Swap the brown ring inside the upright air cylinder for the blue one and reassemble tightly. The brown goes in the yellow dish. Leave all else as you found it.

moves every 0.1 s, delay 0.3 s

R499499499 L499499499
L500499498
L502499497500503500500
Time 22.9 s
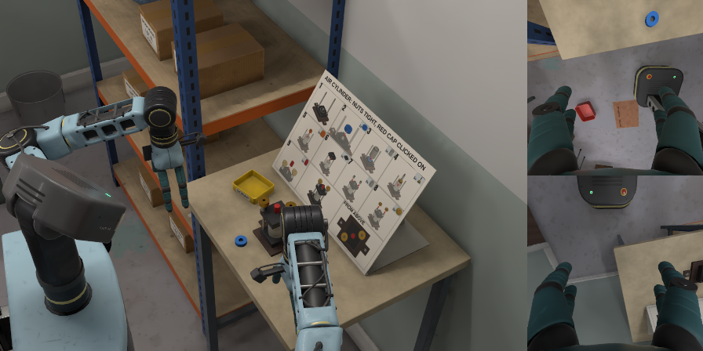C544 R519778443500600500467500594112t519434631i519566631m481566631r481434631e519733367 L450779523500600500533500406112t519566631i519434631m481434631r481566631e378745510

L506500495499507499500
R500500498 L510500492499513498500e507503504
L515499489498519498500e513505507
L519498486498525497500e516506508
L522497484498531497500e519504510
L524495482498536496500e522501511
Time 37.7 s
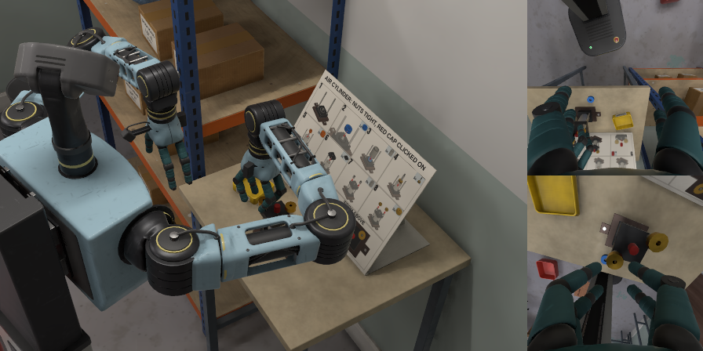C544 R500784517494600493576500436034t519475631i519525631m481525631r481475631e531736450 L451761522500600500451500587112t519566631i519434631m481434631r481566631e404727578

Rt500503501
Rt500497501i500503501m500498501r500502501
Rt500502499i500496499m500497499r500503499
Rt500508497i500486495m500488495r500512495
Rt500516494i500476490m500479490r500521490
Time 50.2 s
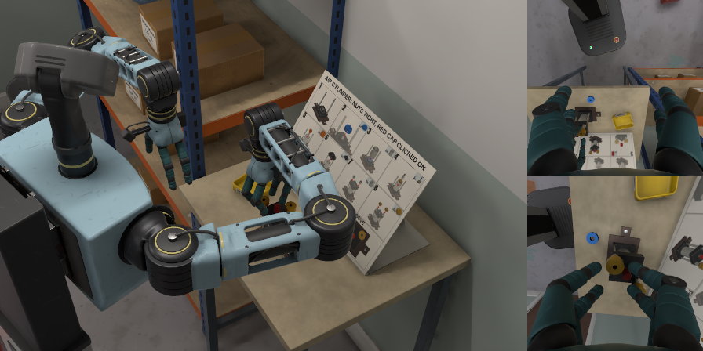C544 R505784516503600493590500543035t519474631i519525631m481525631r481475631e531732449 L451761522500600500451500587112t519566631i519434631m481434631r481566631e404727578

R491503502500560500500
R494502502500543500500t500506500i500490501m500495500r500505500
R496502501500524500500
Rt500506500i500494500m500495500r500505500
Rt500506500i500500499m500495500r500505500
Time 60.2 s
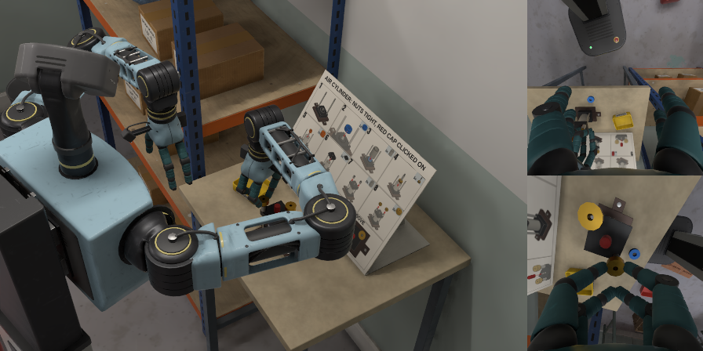C544 R499786522493600504456500410018t519484631i519518631m481506627r481495626e531732449 L451761522500600500451500587112t519566631i519434631m481434631r481566631e404727578

R499497499
R499496499
hold
hold
hold
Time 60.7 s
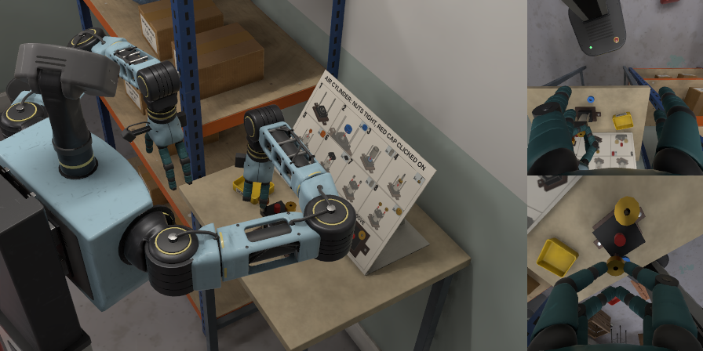C544 R499785521492600501493500400018t519484631i519518631m481506627r481495626e531732449 L451761522500600500451500587112t519566631i519434631m481434631r481566631e404727578

hold
R499494499500502500500
R499487499500505500500
R501476497500517500500
R503468494500529500500e502485492
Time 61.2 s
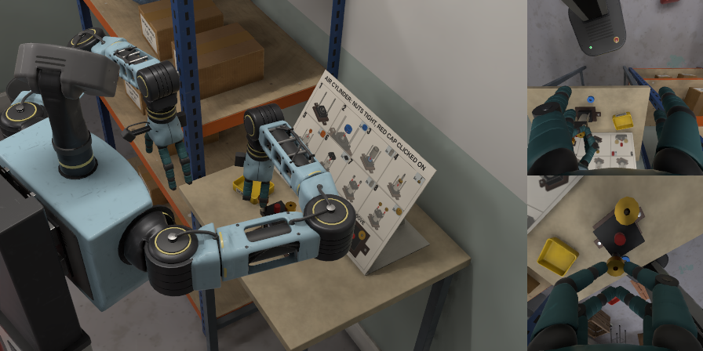C544 R499785521492600501493500400018t519484631i519518631m481506627r481495626e531732449 L451761522500600500451500587112t519566631i519434631m481434631r481566631e404727578

R507468488500538500500e503483486
R511473483500541500500e504486480
R514485480500544500500e505492474
R516494478500547500500e505497471
R520506471499552500500e505501463
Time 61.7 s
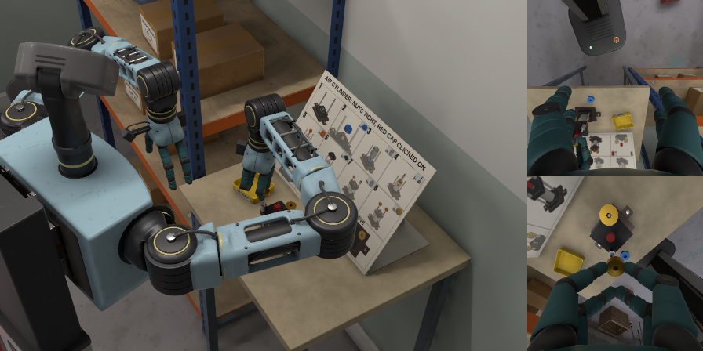C544 R500774519493600504460500408018t519484631i519518631m481506627r481495626e532726445 L451761522500600500451500587112t519566631i519434631m481434631r481566631e404727578

R525515464499556500500e504506455
R529524458499560501500e501508450
R530528456500562500500
R527531459500562500500
R523533466499560500500
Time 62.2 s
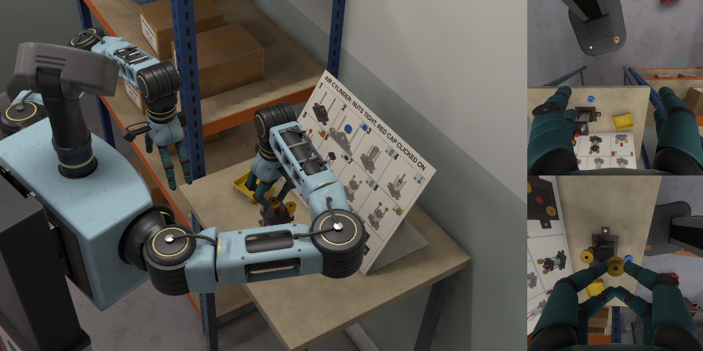C544 R509775507497600508409500458018t519484631i519518631m481506627r481495626e534727428 L451761522500600500451500587112t519566631i519434631m481434631r481566631e404727578

R519540472499558500500
R516547476499556500500
R511554482500555500500
R507555487500552500500e498516499
R503549493500542500500e500514505
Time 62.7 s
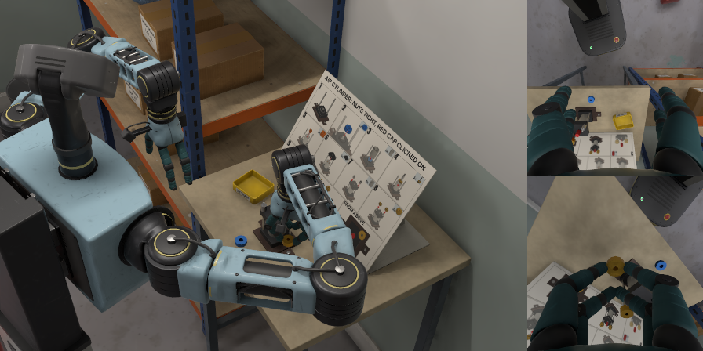C544 R520790492503600508410500543018t519484631i519518631m481506627r481495626e532733412 L451761522500600500451500587112t519566631i519434631m481434631r481566631e404727578

R500539497500530499500e501511508
R499527499500517499500e501508507
R498517500
R499509500
hold
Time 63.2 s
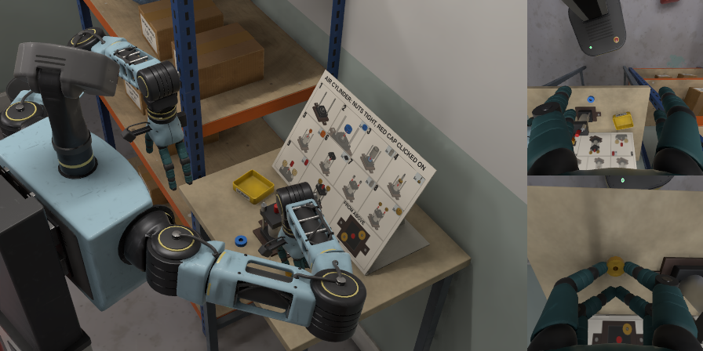C544 R523810488507600504453500588018t519484631i519518631m481506627r481495626e532738413 L451761522500600500451500587112t519566631i519434631m481434631r481566631e404727578

hold
hold
Rt500509497i500487495m500494497r500506497
Rt500501500i500501500m500499500r500499500
Rt500498500i500502500m500502500r500498500
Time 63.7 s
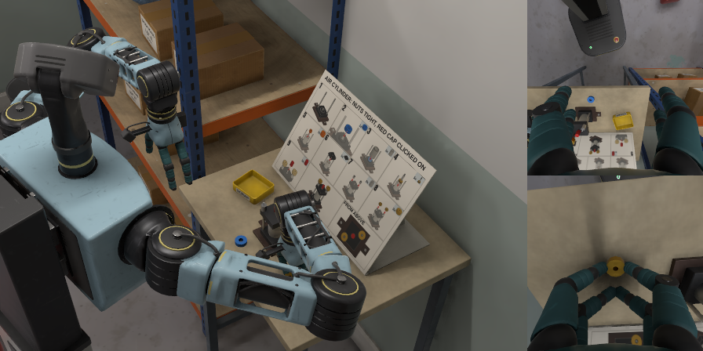C544 R523814488508600503456500590019t519484631i519518631m481506627r481495627e532739413 L451761522500600500451500587112t519566631i519434631m481434631r481566631e404727578

Rt500496500i500504500m500504500r500496500
Rt500491500i500507500m500512502r500489502
Rt500491500i500507500m500514503r500486503
Rt500495500i500503500m500513503r500487503
Rm500509502r500490502
R499496500r500494502
R499491500m500503501
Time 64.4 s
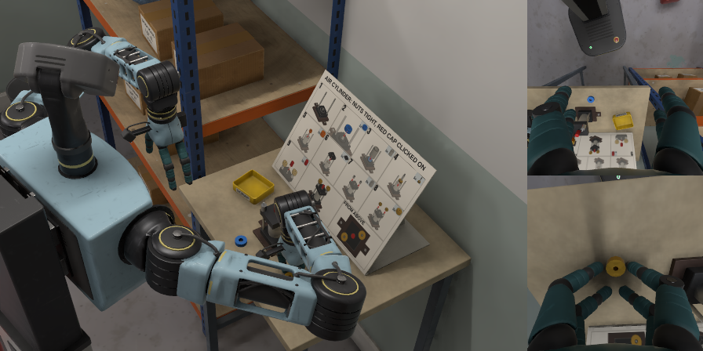C544 R523814488508600504456500590036t519474631i519526631m481518629r481483629e532739413 L451761522500600500451500587112t519566631i519434631m481434631r481566631e404727578

R499485500500505500500m500502501r500498501
R499482500500513500500
R499476500500527500500
R499470500500542500500
R499463501500555500500
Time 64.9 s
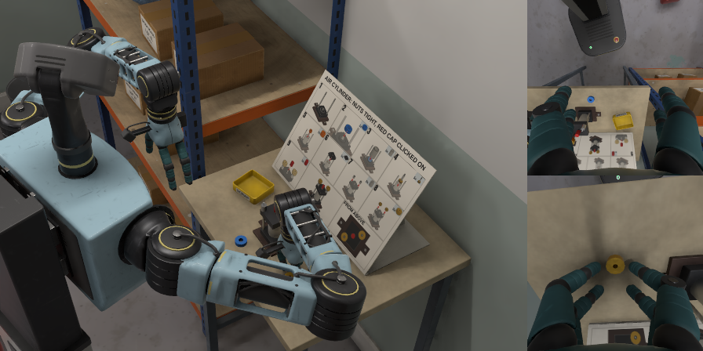C544 R523811488508600504457500590036t519474631i519526631m481524631r481475631e532738413 L451761522500600500451500587112t519566631i519434631m481434631r481566631e404727578

R498459503500564500500e503490512
R497458506500569500500e504488516
R496459511500571500500e505487520
R495463517500571500500
R493467521499571500500
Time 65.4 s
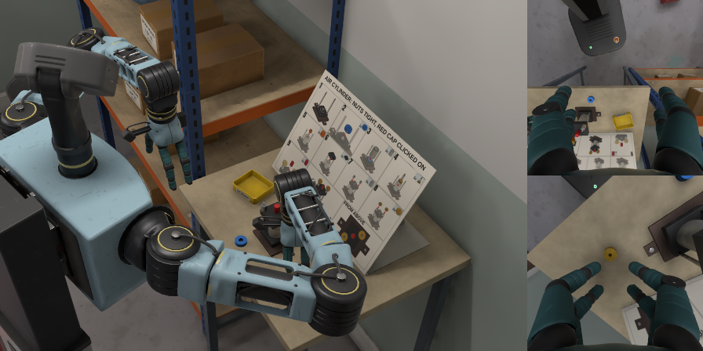C544 R523797489508600498526500597036t519474631i519526631m481525631r481475631e532735415 L451761522500600500451500587112t519566631i519434631m481434631r481566631e404727578

R492472526499571500500
R490475531500571500500
R489477535500571500500e500492536
R488479537500570500500e498489537
R488481535500564500500
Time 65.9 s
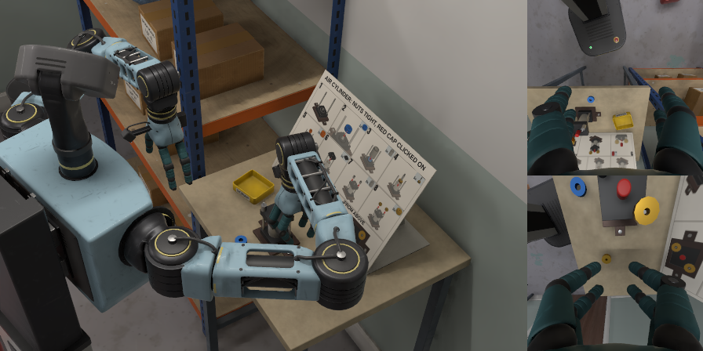C544 R520783496502600491596500528036t519474631i519526631m481525631r481475631e534731428 L451761522500600500451500587112t519566631i519434631m481434631r481566631e404728578

R490484530500555499500
R492490521501540499500
R495498512501524499500
R497504505501512500500
hold
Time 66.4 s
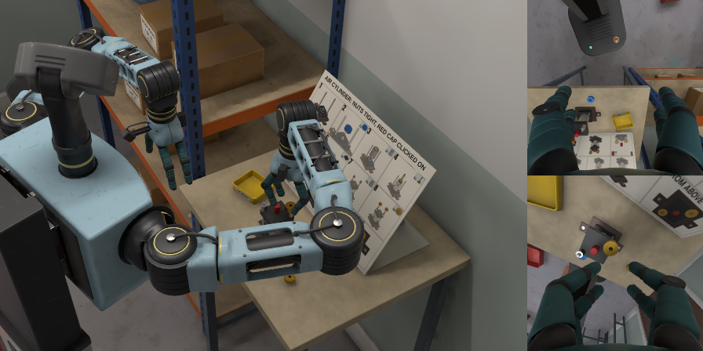C544 R516775511494600492580500440036t519474631i519526631m481525631r481475631e533728441 L451761522500600500451500587112t519566631i519434631m481434631r481566631e404727578

hold
hold
hold
hold
hold
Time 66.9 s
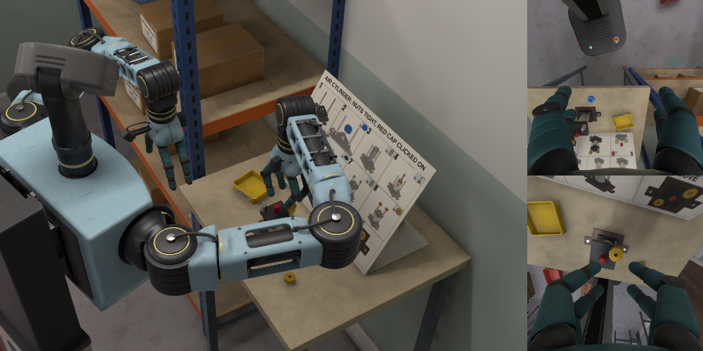C544 R515775513494600494569500428036t519474631i519526631m481525631r481475631e533728442 L451761522500600500451500587112t519566631i519434631m481434631r481566631e404727578

hold
R500505499
R500512499500501499500
R500522499
R500526499
R500524499500501500500
R499517499t500506500i500493500m500495500r500505500
R499510499t500511500i500489500
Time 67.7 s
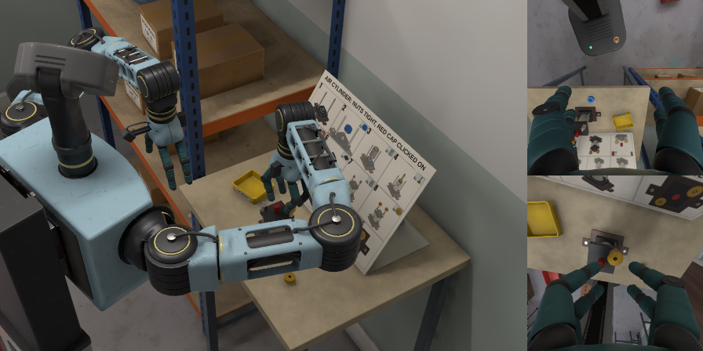C544 R516781513494600494569500427036t519474631i519526631m481525631r481475631e533731441 L451761522500600500451500587112t519566631i519434631m481434631r481566631e404727578

R499505499t500508500i500494500m500494500r500505500
Rt500505500i500494500m500494500r500505500
Rt500499500i500499500m500495500r500505500
Rt500504499i500494498m500496499r500504499
Rt500510496i500485494m500488495r500512495
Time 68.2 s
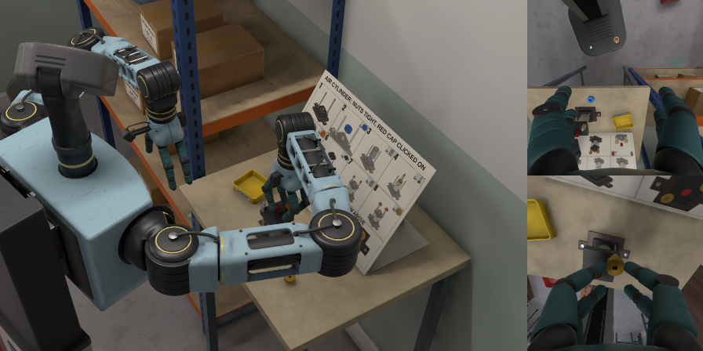C544 R516786513494600494568500427022t519481631i519519632m481520631r481480631e533733441 L451761522500600500451500587112t519566631i519434631m481434631r481566631e404727578

Rt500517494i500477490m500481491r500519491
Rt500518492i500475488m500480490r500520490
R500499499500493500500t500518493i500475488m500486493r500514493
R502499497500480500500m500490495r500510495
R504499496500462500500
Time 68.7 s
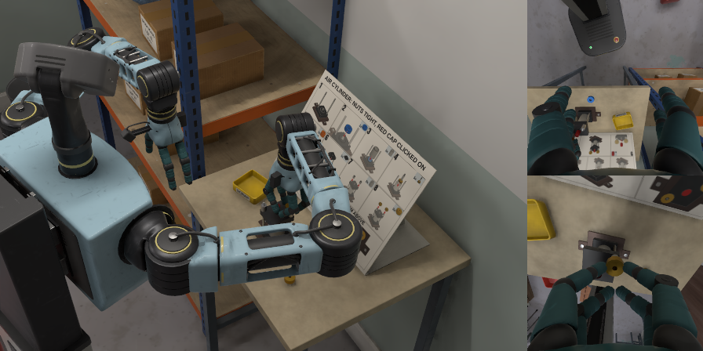C544 R516786513494600494568500427019t519483631i519517631m481506626r481494626e533733441 L451761522500600500451500587112t519566631i519434631m481434631r481566631e404727578

R507499495500445500500e500498501
R509499496500433500500e500496501
R510499498500427500500e500495501
R511499500500425500500e500496501
R510499503500424500500e501496500
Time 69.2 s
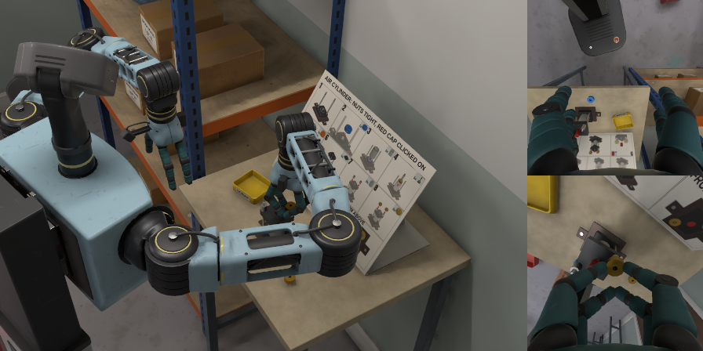C544 R518786512498600492597500474018t519483631i519517631m481505626r481494626e533732441 L451761522500600500451500587112t519566631i519434631m481434631r481566631e404727578

R509499505500424500500
R508499507500424500500
R506499509500424500500
R504499510500424500500
R501499511501424500500e501499500
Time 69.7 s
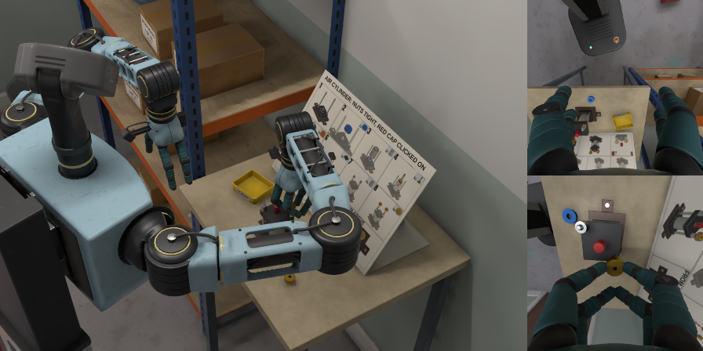C544 R522786513506600494567500574018t519483631i519517631m481505626r481494626e533731441 L451761522500600500451500587112t519566631i519434631m481434631r481566631e404727578

R499499511500424500500e500497500
R497499510500424500500e500497500
R494499510500424500500e500499501
R492499508500424500500e500501500
R490499506500423500500e500502500
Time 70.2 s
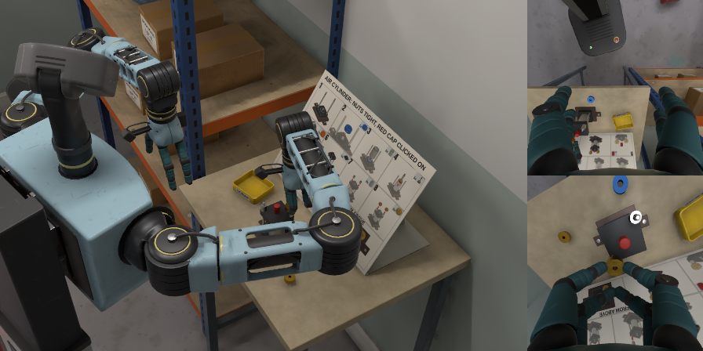C544 R523786518508600503464500593018t519483631i519517631m481506626r481494626e533731441 L451761522500600500451500587112t519566631i519434631m481434631r481566631e404727578

R489499504500423500500e500502501
R488499502500424500500e500502500
R488499499501424500500e500502500
R488499497501424500500e500502500
R489499495500424500500e500503500
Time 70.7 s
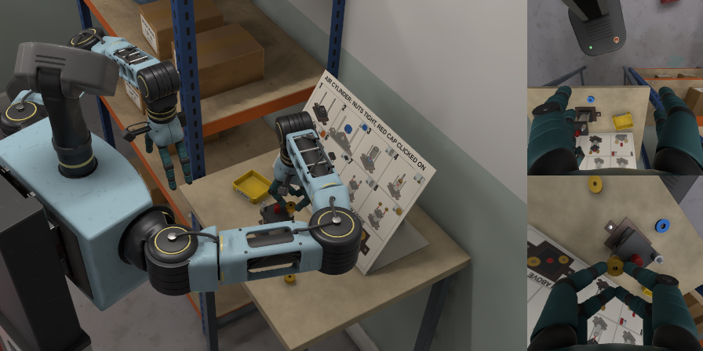C544 R519786521501600508400500509018t519483631i519517631m481506626r481494626e533731441 L451761522500600500451500587112t519566631i519434631m481434631r481566631e404727578

R491499492500424500500e500500501
R493499492500430500500
R495499492500440500500
Rt500508497i500486495m500495498r500505498
R499498499500496500500t500499500i500499500m500501500r500500501
